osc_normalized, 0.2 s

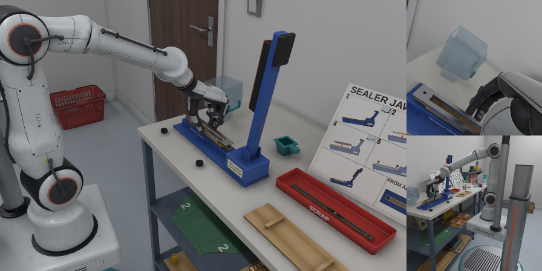R 567 168 73, 5 1 -100, 99 14 5, 27, tips 21 42 176, 34 90 178, 9 91 177, -14 60 80, -31 60 72. Base. Camera 98 -782 670, 37 77 -52, 90 -43 1

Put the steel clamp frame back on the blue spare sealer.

[-0.001, -0.002, -0.023, 0.000, 0.000, 0.000, 0.82, 0.000, 0.000, 0.000, 0.000, 0.000, 0.000, 0.000, 0.000, 0.000, 0.000, 0.000, 0.000, 0.000, 0.000, 0.000, 0.000, 0.000, 0.000]
